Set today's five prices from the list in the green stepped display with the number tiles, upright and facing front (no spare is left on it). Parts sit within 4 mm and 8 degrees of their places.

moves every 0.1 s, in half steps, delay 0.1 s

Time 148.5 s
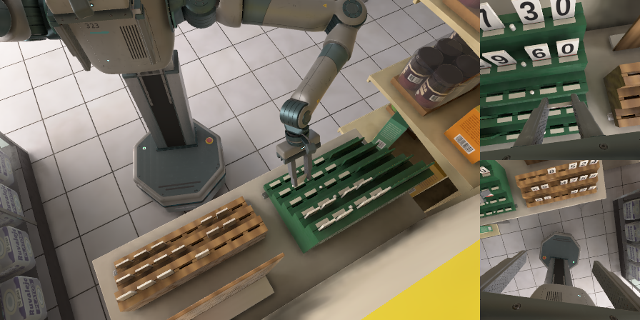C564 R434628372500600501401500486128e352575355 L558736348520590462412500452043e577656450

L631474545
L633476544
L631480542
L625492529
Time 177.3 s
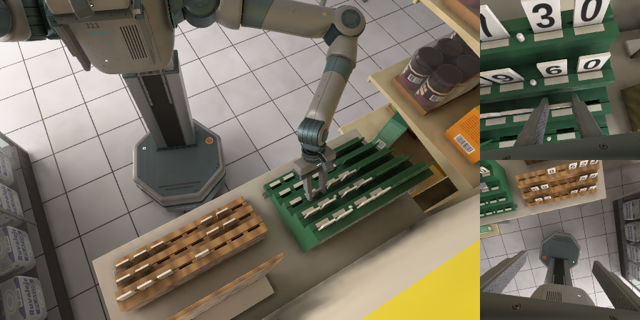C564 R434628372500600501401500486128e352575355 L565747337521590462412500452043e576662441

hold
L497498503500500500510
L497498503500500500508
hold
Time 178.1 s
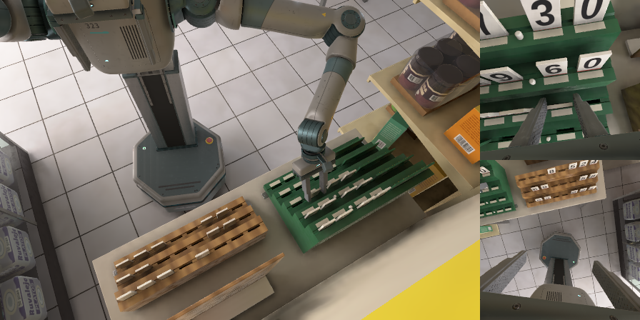C564 R434628372500600501401500486128e352575355 L565747338521590462412500452051e576662441

L487446512
L478430515
L456430508
L429440494e498494472
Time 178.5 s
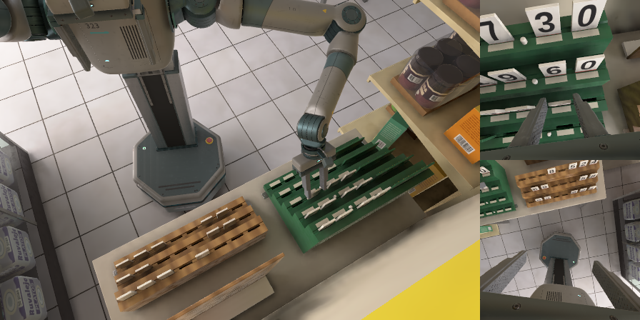C564 R434628372500600501401500486128e352575355 L563739339521590462412500452051e577659443

L404462472500500500500
L387480451
L379492440
L375496435
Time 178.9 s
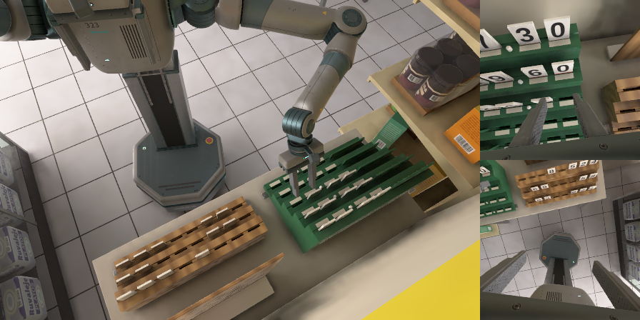C564 R434628372500600500401500486128e352575355 L545733333521590462412500452051e575663430

L374498437e461540375
L374498437e454534374
L374496437
L374496437
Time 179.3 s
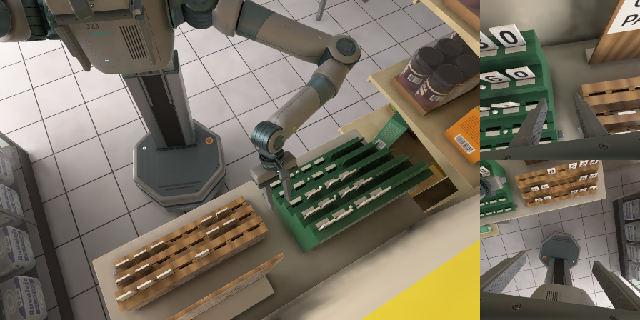C564 R434628372500600500401500486128e352575355 L527733323521590462412500452051e568669410

L374498437
L374498437
L374498437
L375498435e411518389
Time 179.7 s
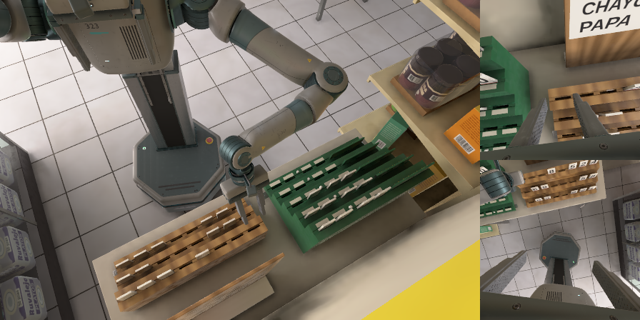C564 R434628372500600500401500486128e352575355 L506733312521590462412500452051e555674389

L375498435
L374498437
L374498437
L374498437
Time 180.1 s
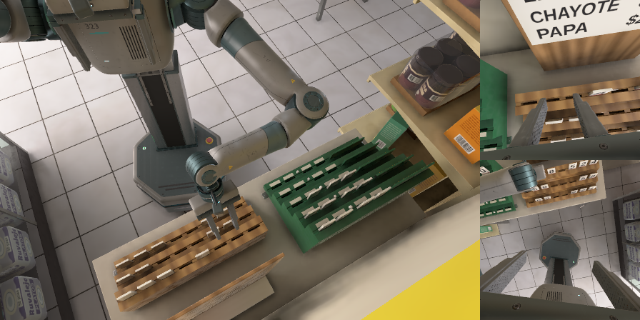C564 R434628372500600500401500486128e352575356 L486733300521590462412500452051e539677372

L374496437e385504416
L374496437e383500423
L375498435e381498430
L377502437e377500437
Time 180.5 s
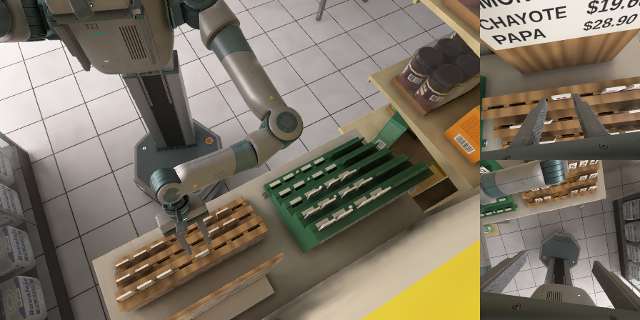C564 R434628372500600500401500486128e352575356 L465733289521590462412500452051e519677359

L388506437e383500447
L403512442
L433516453
L458518466
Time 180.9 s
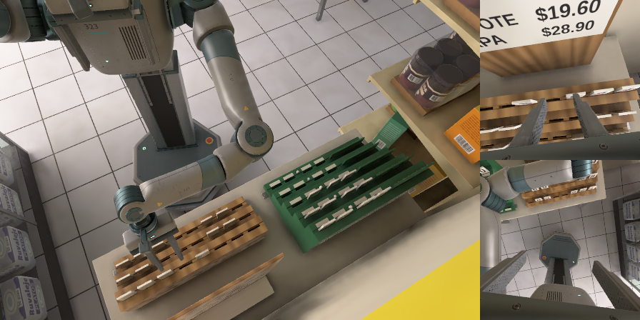C564 R434628372500600501401500486128e352575356 L447735279521590463412501452051e501677351

L482514481
hold
hold
hold
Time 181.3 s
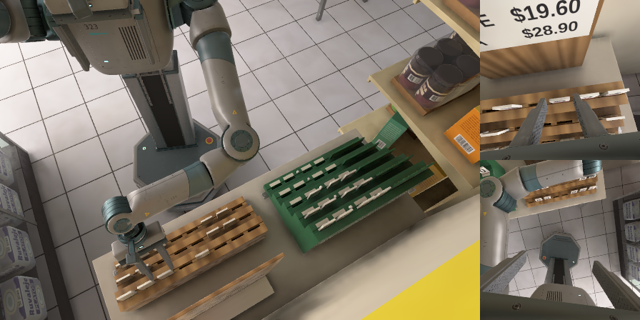C564 R434628372500600500401500486128e352575356 L443737275521590462412500452051e498678350

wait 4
L501498501
hold
hold
L504516496
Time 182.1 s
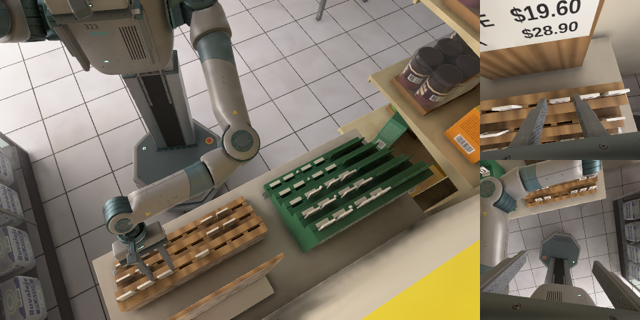C564 R434628372500600501401500486128e352575356 L443737275521590462412500452051e498678350

L509534492
L509546489
L507544490
L505534493
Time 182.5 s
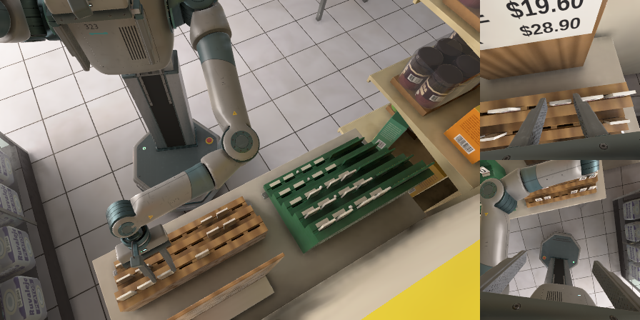C564 R434628372500600501401500486128e352575356 L445743273521590462412500452051e498682351

L502522496
hold
hold
L500500503
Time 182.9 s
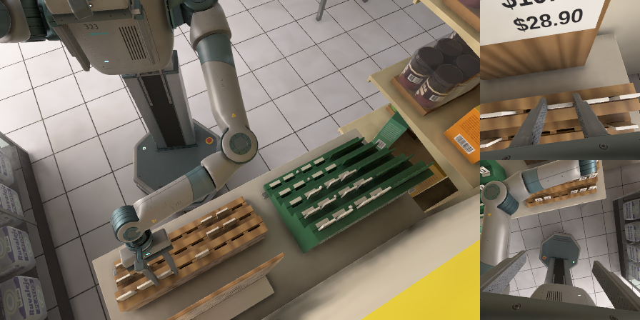C564 R434628372500600501401500486128e352575356 L445747272521590462412500452051e497683351

L500498503500500500484
L500498503
hold
hold
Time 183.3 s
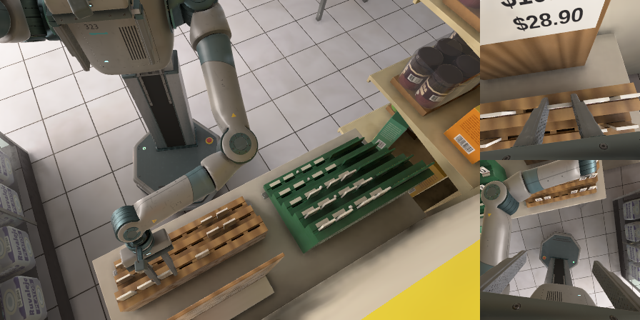C564 R434628372500600501401500486128e352575356 L445747272521590462412500452043e497683351

L499496501500500500490
L500490503500500500490
L500482503
L500470503
L498458504e502474493
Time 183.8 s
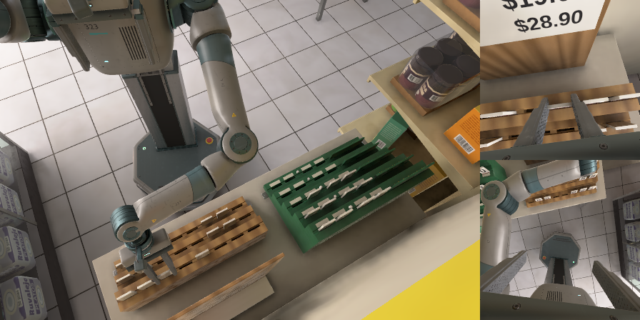C564 R434628372500600501401500486128e352575356 L445745272521590462412500452043e498682351

L498442513
L500428524
L515428546
L536436562
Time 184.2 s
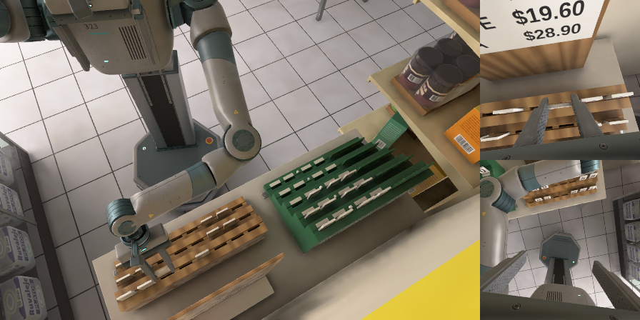C564 R433628372500600501401500486128e352575356 L446734275521590462412500452043e501677351

L568456571
L595476573e604494543
L616490573e615498554
L623496572e619498565
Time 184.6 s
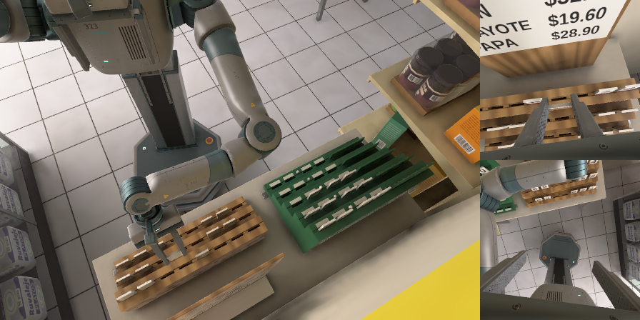C564 R434628372500600501401500486128e352575356 L459729287521590461412500452043e517676357

L624500570e617498572
L623500569e613498578
L622498570e605496582
L620498569e604492589
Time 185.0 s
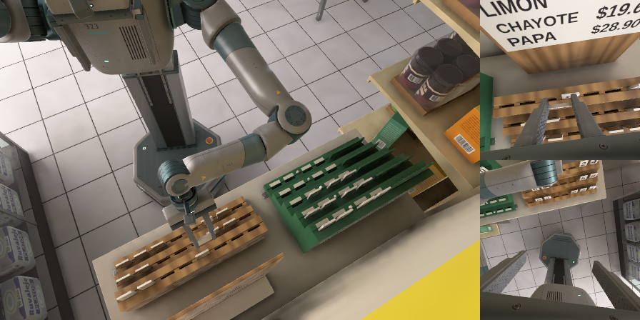C564 R434628372500600501401500486128e352575356 L480729298520590462412499452043e537675370

L622498570e598490595
L620500569e595486600
L620498569e589484606
L620498569e585476610
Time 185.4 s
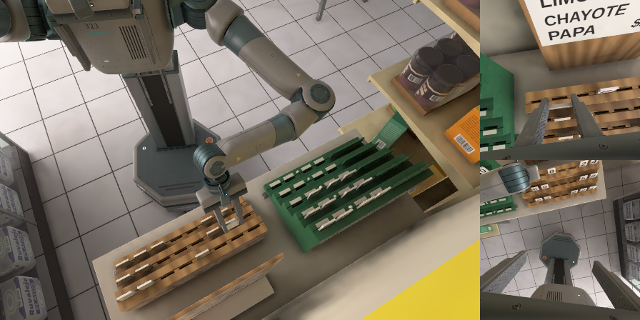C564 R434628372500600501401500486128e352575355 L501729309520590462412500452043e554673387

L620498569
L620498569
L620498569
L620498569
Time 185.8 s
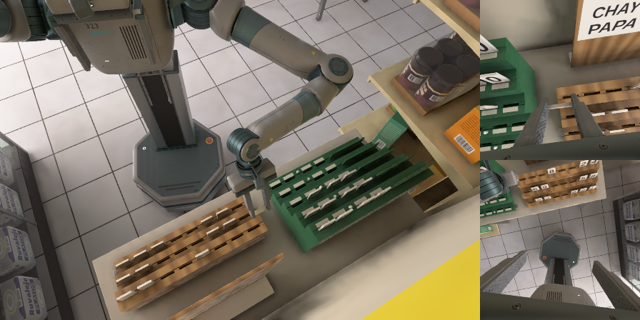C564 R434628372500600501401500486128e352575355 L521729321521590462412500452043e567669407

L622500567
L619502562
L611514544
L597528525
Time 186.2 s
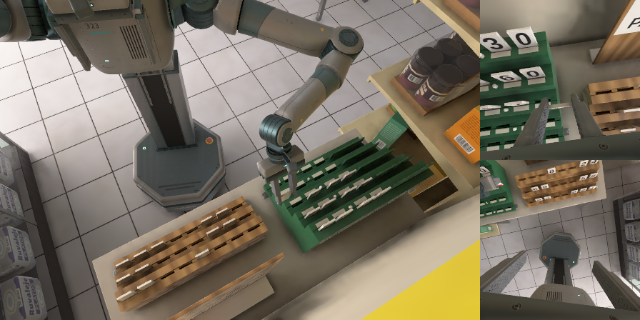C564 R434628372500600501401500486128e352575355 L542730331520590462412500452043e574664427

L569538504
L544544492
L523538490
L509532495
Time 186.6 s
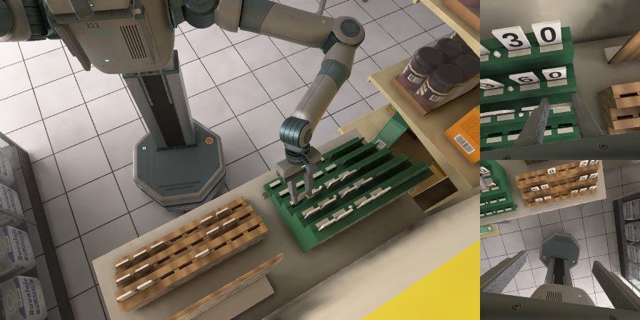C564 R434628372500600501401500486128e352575355 L552737330521590462412500452043e575664431

L501520499
L499514501
L499508501
hold
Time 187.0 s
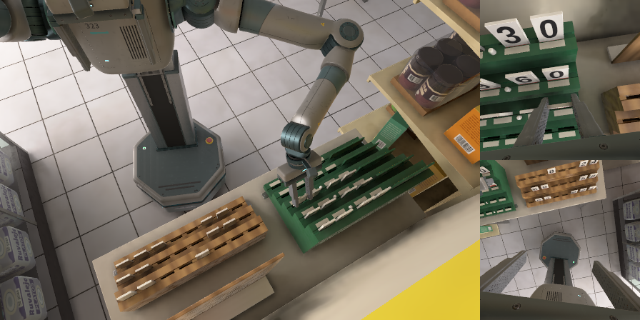C564 R434628372500600500401500486128e352575355 L552741330521590462412500452043e574665431

hold
hold
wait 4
L496496501
Le500494494
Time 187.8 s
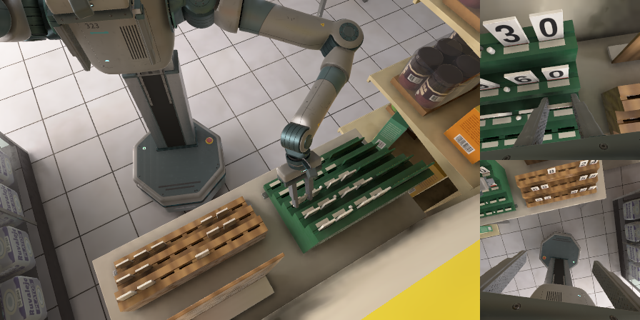C564 R434628372500600501401500486128e352575355 L552741330521590462412500452043e574665431

hold
hold
L497496503
hold
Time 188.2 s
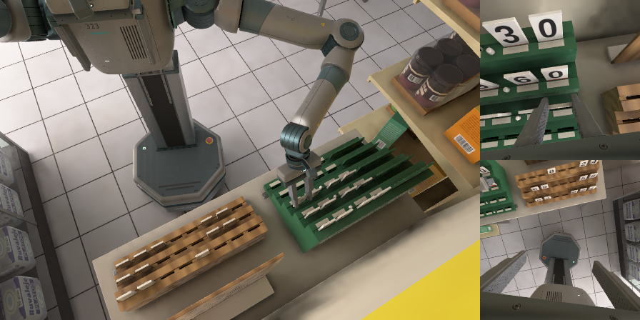C564 R434628372500600501401500486128e352575355 L552741330521590462412500452043e575664431

hold
L499502501
L497508503
L497512503
L497514503
L499516501
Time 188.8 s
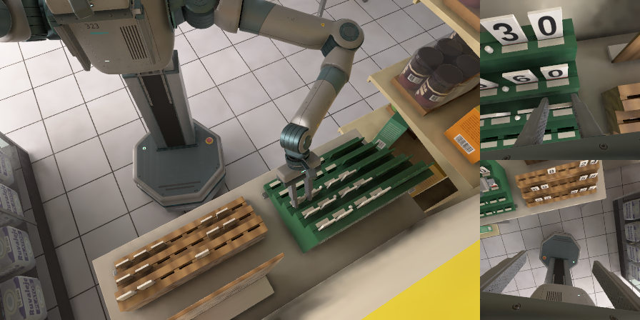C564 R434628372500600500401500486128e352575355 L552742330521590462412500452043e574665431

L499518501
L499518501
L497516503
hold
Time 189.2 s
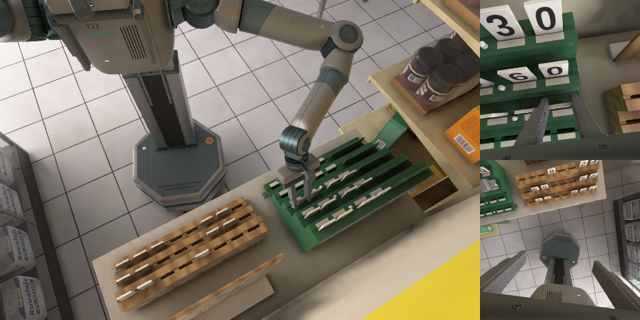C564 R434628372500600500401500486128e352575355 L552746330521590462412500452043e574666430

hold
hold
L499498501500500500510
L499498501500500500508
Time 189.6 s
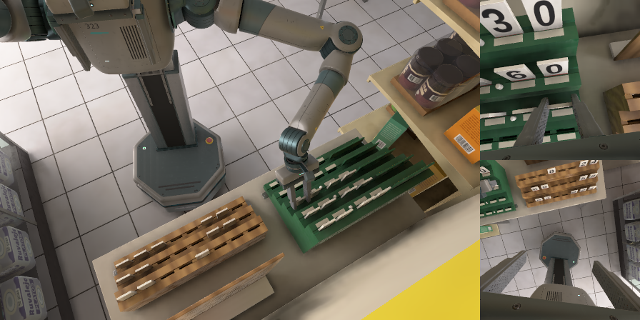C564 R434628372500600500401500486128e352575355 L552747330521590462412500452045e574667430

hold
hold
L497494503
L496484504
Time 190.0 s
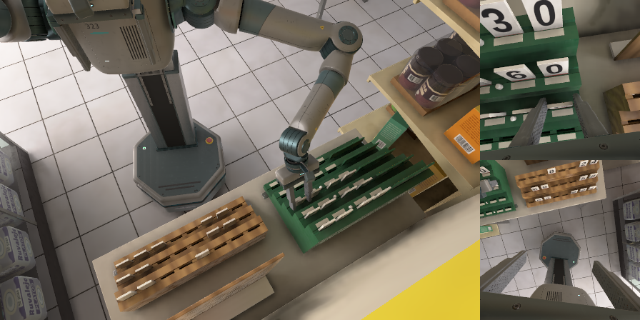C564 R434628372500600501401500486128e352575355 L552747330521590462412500452051e574667430

L493470507
L487448512
L477432516
L456430508
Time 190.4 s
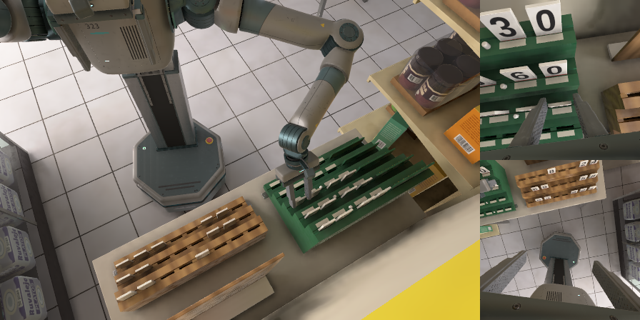C564 R434628372500600501401500486128e352575355 L550740332521590462412500452051e575664432

L431440493
L404462472
L387480451e470524397
L378492441e458532381
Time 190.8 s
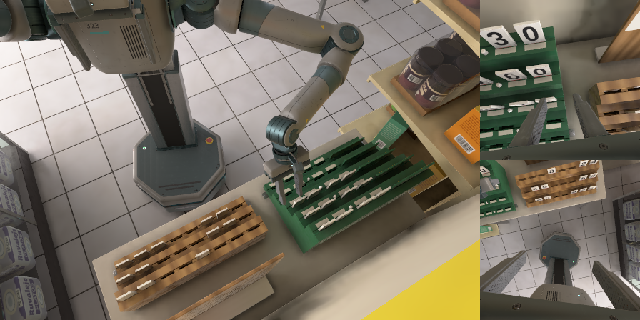C564 R434628372500600500401500486128e352575355 L537733328521590462412500452051e572666422

L375496435e450536378
L374498437e440538376
L374498437e433534377
L374498437e426530378
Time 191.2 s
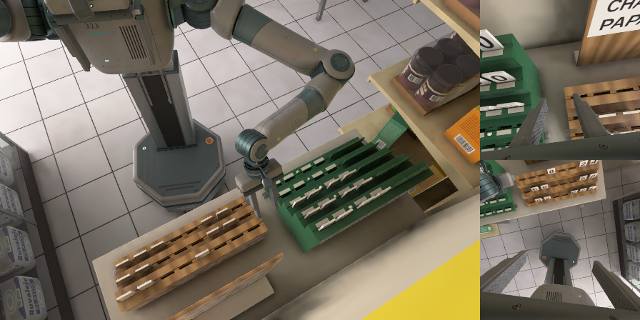C564 R434628372500600500401500486128e352575355 L516733317521590462412500452051e563672401

L374498437e420526383
L374498437e413524387
L374498437e407520393
L374496437e401520398
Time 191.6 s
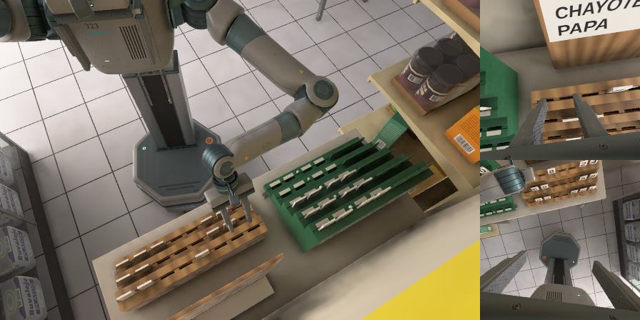C564 R434628372500600500401500486128e352575356 L496733306521590462412500452051e549676382

L374496437e398514404
L374498437e392512409
L374498437e389506415
L375498435
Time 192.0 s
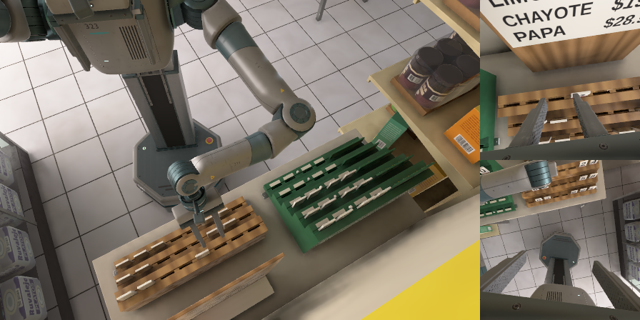C564 R434628372500600500401500486128e352575356 L475733295521590463412500452051e531678366

L375498435
L374498437
L374498437
L374498437e369494446
